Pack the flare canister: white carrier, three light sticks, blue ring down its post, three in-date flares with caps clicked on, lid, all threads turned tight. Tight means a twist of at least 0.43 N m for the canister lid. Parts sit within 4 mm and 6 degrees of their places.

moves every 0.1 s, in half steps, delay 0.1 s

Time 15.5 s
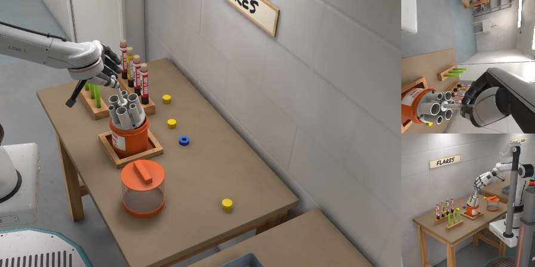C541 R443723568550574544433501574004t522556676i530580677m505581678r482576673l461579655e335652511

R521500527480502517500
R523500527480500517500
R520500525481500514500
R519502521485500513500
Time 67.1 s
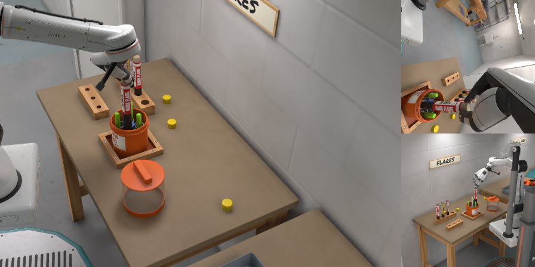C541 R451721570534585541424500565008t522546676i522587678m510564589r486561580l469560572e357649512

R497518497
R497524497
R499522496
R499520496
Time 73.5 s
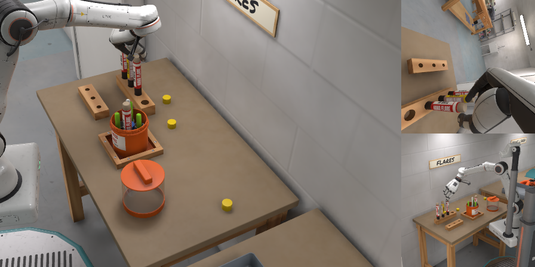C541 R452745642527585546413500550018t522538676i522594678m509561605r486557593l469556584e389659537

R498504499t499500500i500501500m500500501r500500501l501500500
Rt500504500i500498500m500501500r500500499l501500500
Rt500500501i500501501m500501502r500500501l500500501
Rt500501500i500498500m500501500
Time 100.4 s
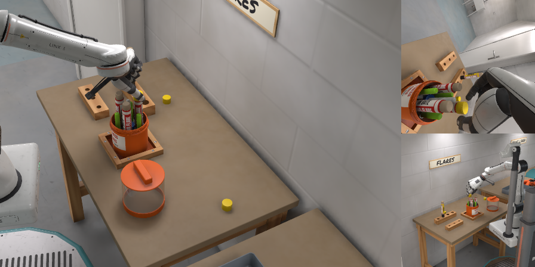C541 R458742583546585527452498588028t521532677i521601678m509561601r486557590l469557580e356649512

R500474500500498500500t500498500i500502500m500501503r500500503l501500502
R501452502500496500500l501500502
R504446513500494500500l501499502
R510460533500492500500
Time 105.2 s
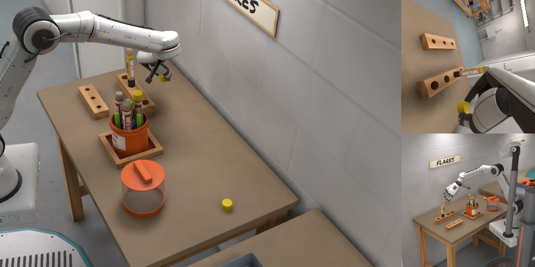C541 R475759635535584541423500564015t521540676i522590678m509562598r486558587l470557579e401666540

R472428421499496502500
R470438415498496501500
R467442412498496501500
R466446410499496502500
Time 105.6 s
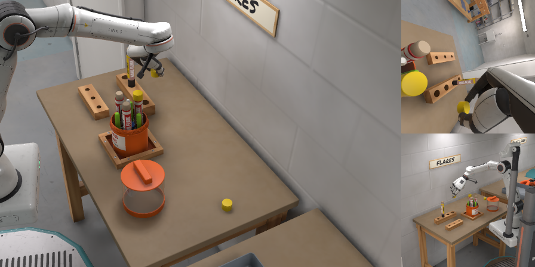C541 R469744618534584542422501562015t521540676i522590678m509562598r486558587l470557579e391658530

R468446409499496502500
R467452406499496502500
R464460404499496502500
R464474402498496501500
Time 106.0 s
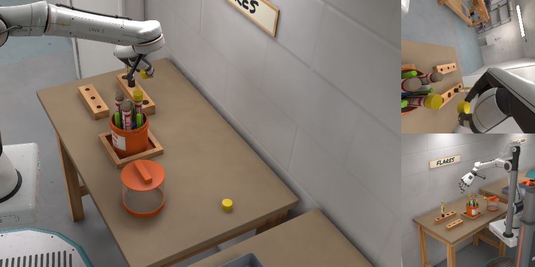C541 R462733599532584543420500560015t521540676i522590678m509562598r486558587l470557579e378652520

R463490398496496501500
R464508402497496503500
R468522409499496502500
R475524430499496502500
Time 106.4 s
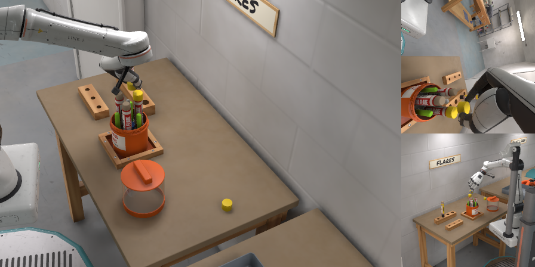C541 R454732578531584544418500558015t521540676i522590678m509562598r486558587l470557579e367650514

R481522451
R490514476
hold
R499500498
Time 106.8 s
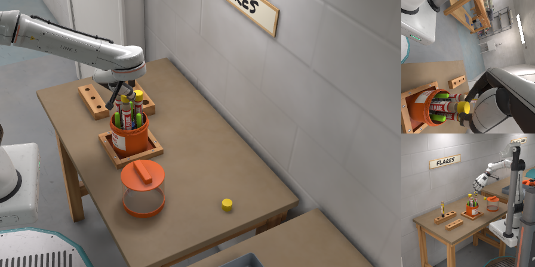C541 R451735570530584545418500557015t521540676i522590678m509562598r486558587l470557579e364649513

hold
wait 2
Rt501504499m500500499
R500500500
hold
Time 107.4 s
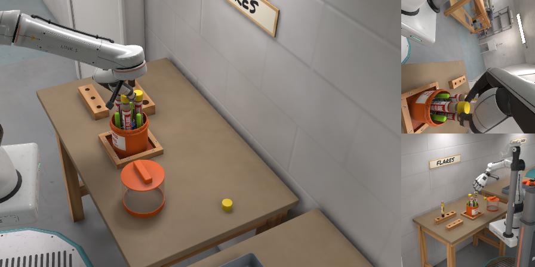C541 R451735569530585544418500557015t521540676i522590678m509562598r486558587l470557579e364649513

R499500498
hold
hold
R499506496
R496514495
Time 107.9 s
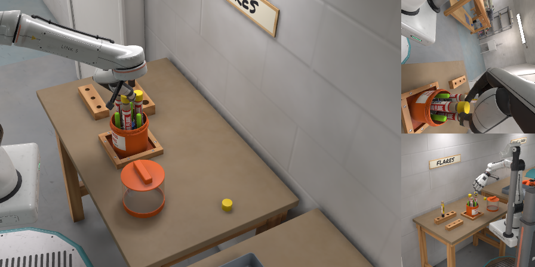C541 R451736569530585544418500557015t522541676i522590678m509562597r486558587l470557579e364649513

R497520497
R499522498
R499522498
R499520498t500502499i500498499
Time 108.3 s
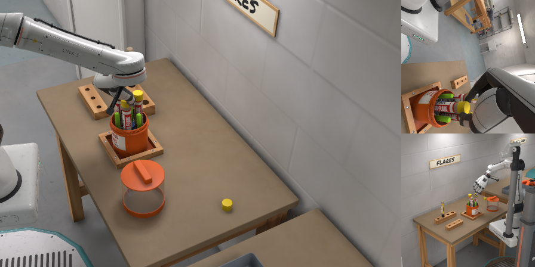C541 R451741569530585544418500557015t522541676i522590678m509562597r486558587l470557579e365649513

Rt500501500i500499500
R499498498t500499500i500501500
R499492498t500499500i500501500
R499492498t500498500i500502500
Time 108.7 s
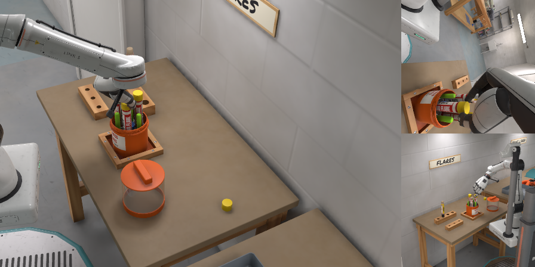C541 R451742569530585544418500557016t521539676i522591678m509562597r486558587l470557579e366649513

Rt500498500i499503500
Rt500494500i499507500m500500501r500500501l500500501
Rt500493500i500509499m500500503r500500503l500500502
Rt500496500m500498505l500500502
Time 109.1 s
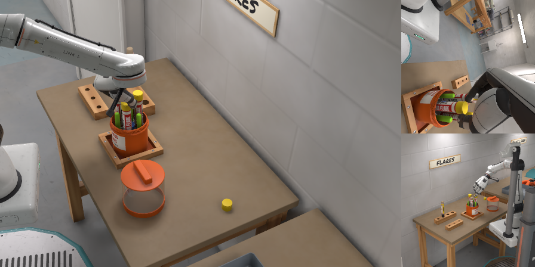C541 R451742569530585544418500557023t521535676i521596678m509562598r486558587l469557579e366649513

Rt500498500i500503500m500499505r500500503l500500502
R498496501t500498500i499503500m500500503r500500503l500500502
R498474501500504500500i500502500m500501503r500500503l501500502
R501452498500508500500i500501500r500500503
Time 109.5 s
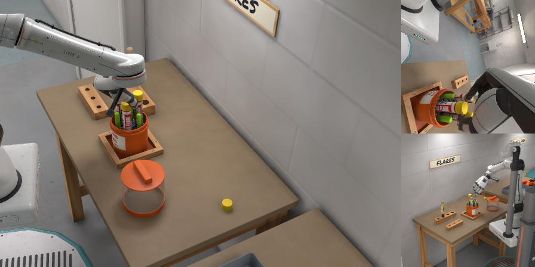C541 R451741569530585544418500557030t521531676i521603678m509561603r486558591l469557582e366649513

R511444488500514500500r500499502l501499501
R527454479500520500500m500500501l500499501
R548486466500524500500l500499501
R566520455500526500500l501499501
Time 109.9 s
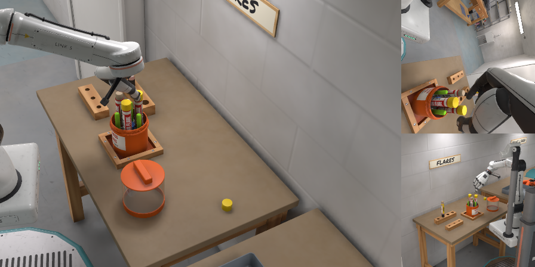C541 R455731566535585540425500567031t521531676i521604678m509561605r486557594l469556584e361649512

R576540447502528499500
R578546447501528498500
R576548447499528498500
R575548446498526499500
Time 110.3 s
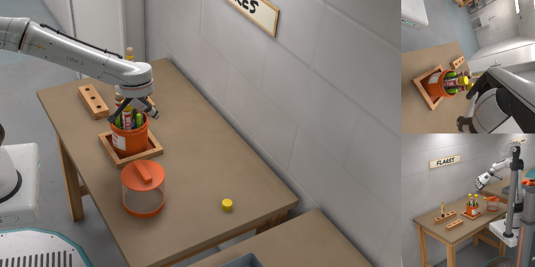C541 R472739555542585533440498580031t521530676i521604678m509561605r486557594l470555584e370650512

R577548445497526497500
R578548447499528496500
R578548447499528496500
R576550447497528497500
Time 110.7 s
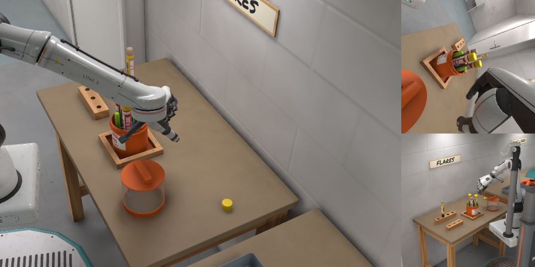C541 R489750543547585524457498590031t521530676i521604678m509561605r486557594l470555584e382653509

R576552447497528497500
R575552450499528496500
R573554451499528498500
R573556451499528498500
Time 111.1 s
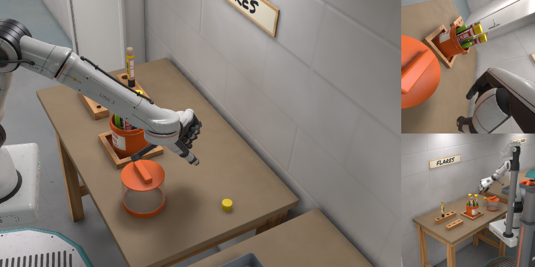C541 R506761531551585513477499597031t521530676i521604678m509561605r486557594l470555584e394657506

R573558451499528496500
R571560453497528497500
R568560454497526497500
R560558458499524496500
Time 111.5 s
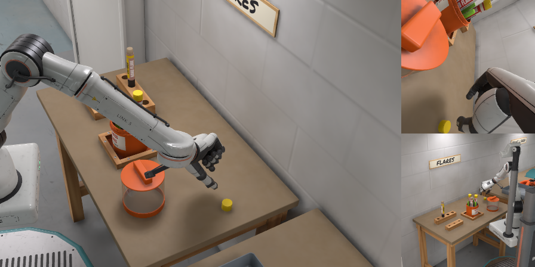C541 R523774520552585502497500600031t521530676i521604678m509561605r486557594l470555584e406664502

R546546467499520496500
R531532478499514496500
R515514489499508498500
hold
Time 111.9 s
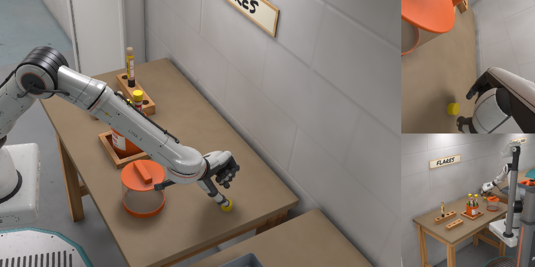C541 R532783513552585496509499600031t521530676i521603678m509561605r486557594l470555584e414671500

hold
hold
R499500502
hold
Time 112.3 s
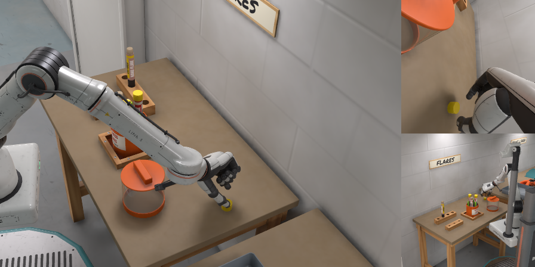C541 R532783513552585495510500599031t521530676i521603678m509561605r486557594l470555584e415671500

hold
R499498502
hold
hold
hold
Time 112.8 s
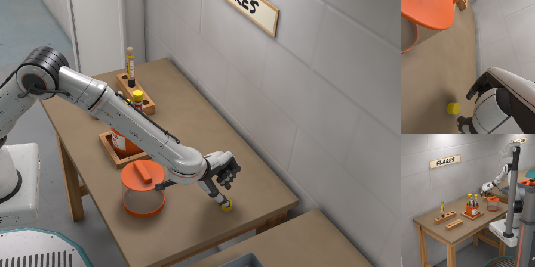C541 R532784513553585495510500600031t521530676i521603678m509561605r486557594l470555584e415671500

R499516498t500504500i500496500
R501532496499500498500
R501536496i500495500
R499528498t500503500i500495500
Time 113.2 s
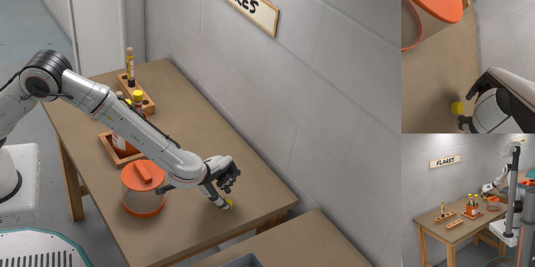C541 R533788513553585495510500600026t521534676i522600678m509561605r486557594l470555584e416673500

R498520501
R498512501t500503500i500495500
R498504501t500503500i500495500
Rt500503500i500495500
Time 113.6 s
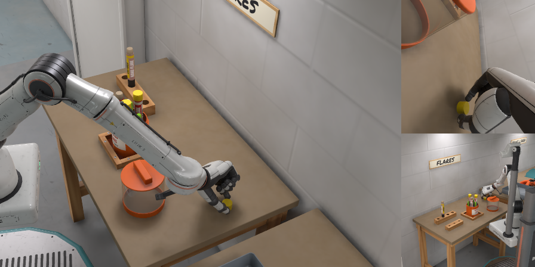C541 R533793513553585495510500600020t521537676i522595678m509561605r486557594l470555584e418675499

Rt500503500i500495500
Rt500503500i500495500
Rt500504500i500495500
Rt500502500i500497499r500500499
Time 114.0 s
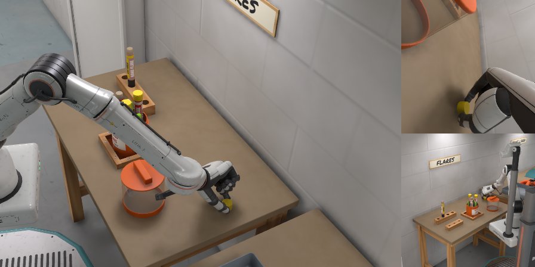C541 R533793513553585495510500600015t522539677i522590679m509561605r486557594l470555584e418675499

Rt500503499i500497498m500500496r500501496l500501497
Rt500505499i500494499r500500496
R498498499t500506499m500500495r500500496l501500496
Rm500500496r500501496l500501497
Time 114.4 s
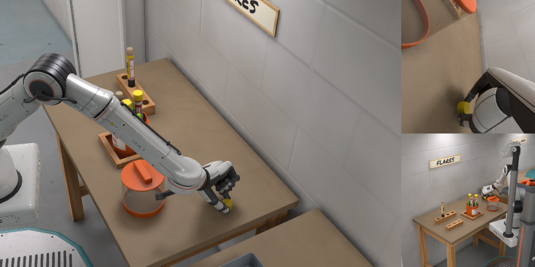C541 R533793513553585495510500600015t521540677i522589678m509562602r486557590l470556581e418675499

hold
hold
R498472501t500505499m500500498r500501499l501500499
R494446502500498500500
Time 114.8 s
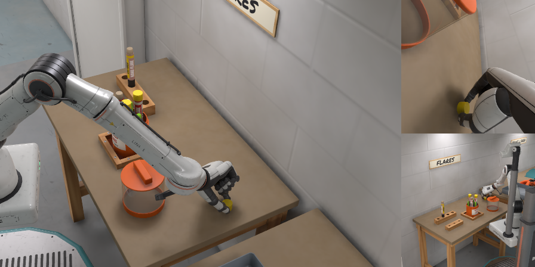C541 R533792513553585495510500600015t521540677i522589679m509562598r486558587l469557579e418675499

R482420510
R471412521500498500500
R455412537500496500500
R441424545499496502500
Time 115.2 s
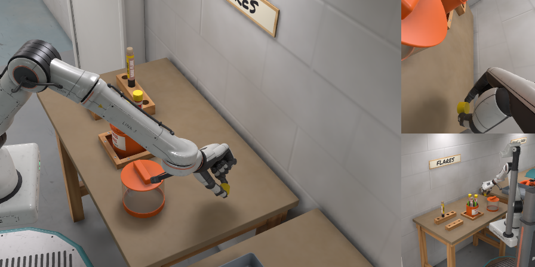C541 R528775516554584496508500600015t521540677i522589679m510562597r486558587l470557578e410667501

R432434552499496502500
R429442555501496502500
R426444558
R424444559501496502500
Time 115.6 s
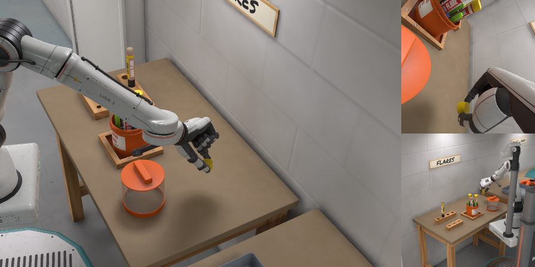C541 R514761528553584497506500600015t521540677i522589679m510562597r486558587l470557578e394657507

R424444559
R425446556501496502500
R426446558501494502500
R426444558
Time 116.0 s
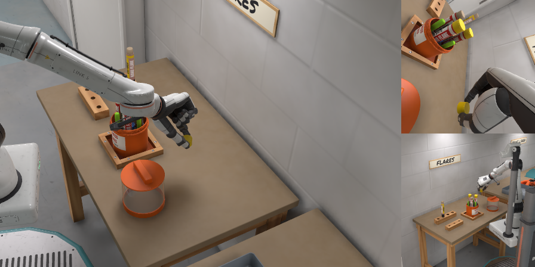C541 R497749540553584498503501600015t521540677i522589679m510562597r486558587l470557578e375651511

R424444559502496501500
R424444559502496501500
R424450559501496502500
R422458559501496502500
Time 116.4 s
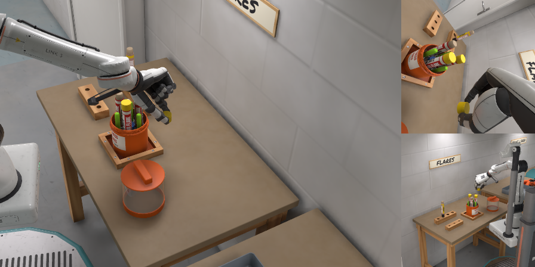C541 R481737554554584499501500600015t521540677i522589679m510562597r486558587l470557578e356649512

R419466563502494501500
R417476565
R417490565501496502500
R416500568501494502500
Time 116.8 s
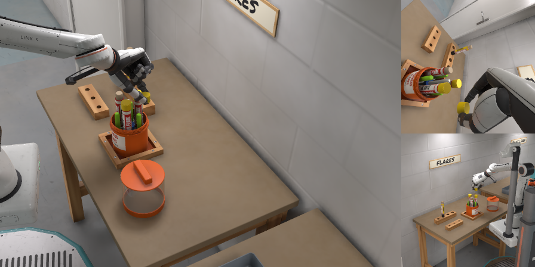C541 R463731568554584501498500600015t521540677i522589679m510562597r486559587l470557578e340651507

R417510565
R424516559502496501500
R441518545502496501500
R461514529502496501500
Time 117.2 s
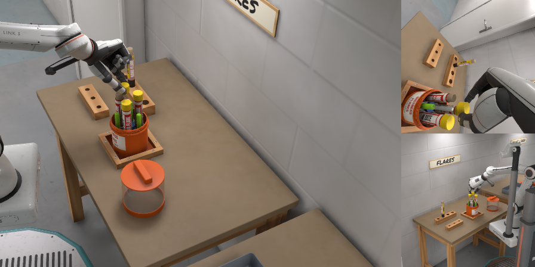C541 R446734581554584502495501600015t521540677i522589679m510562597r486559587l470557578e331654498

R481508514
R495502504
R500500500
hold
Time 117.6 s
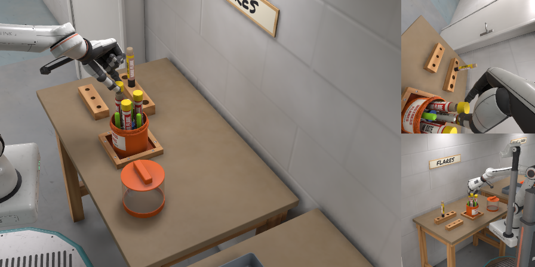C541 R443736584553585503494500600015t521540677i522589679m510562597r486559587l470557578e331655495

hold
hold
R501500498
R503500497
hold
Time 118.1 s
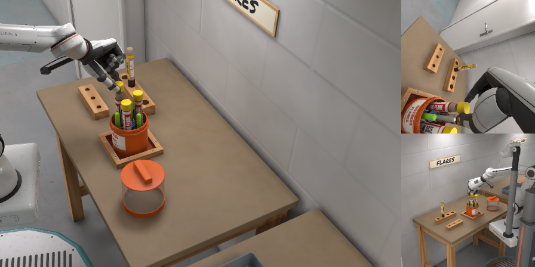C541 R443736584553585503494500600015t521540677i522589679m510562597r486559587l470557578e331654495

hold
hold
R500508500
R498516501
R498522499
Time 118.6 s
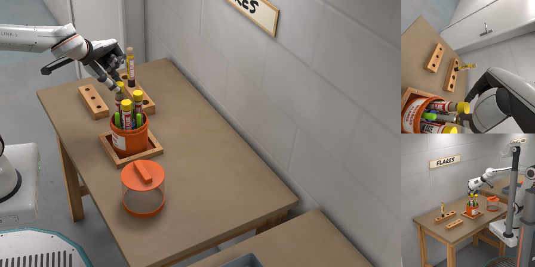C541 R443736584553585503494500600015t521540677i522589679m510562597r486559587l470557578e331654496

R499522498
R499522498
R500520500t500503500i501496499
Rt500501500i500499500
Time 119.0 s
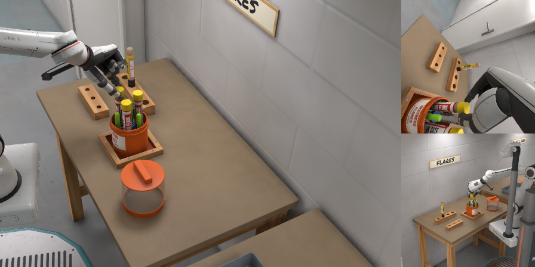C541 R443741584553585503494500600015t521540677i522589679m510562597r486559587l470557578e332654496

R499498498t500499500i500501500
R499494498i499502500
R501494498t500498500
Rt500498500i499503500
